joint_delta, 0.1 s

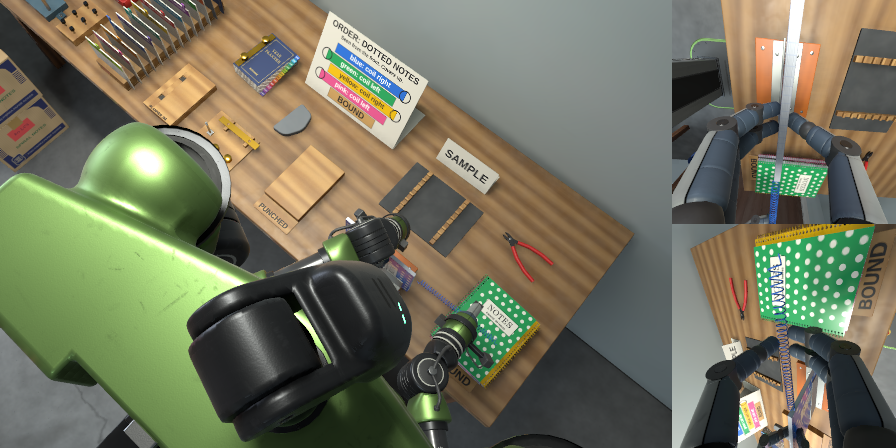R joints -46 -33 113 -74 -46 -96, 370 -111 169, 53 -3 -85, -85 -2 -53, 9, tips 0 -14 145, 12 12 147, -12 12 147. L joints -25 -20 115 -18 -59 -152, 379 114 151, 0 0 -100, 100 -2 0, 6, tips 0 11 144, 12 -12 146, -12 -12 145. Torso joints 826. Base. Camera 33 -53 1336, 26 23 -94, 65 -76 -1

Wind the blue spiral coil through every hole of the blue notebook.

R390496386195370801491t500503499i500497499m500497499 L500500500499500501498t500498499i500502499m500501500 B500500500
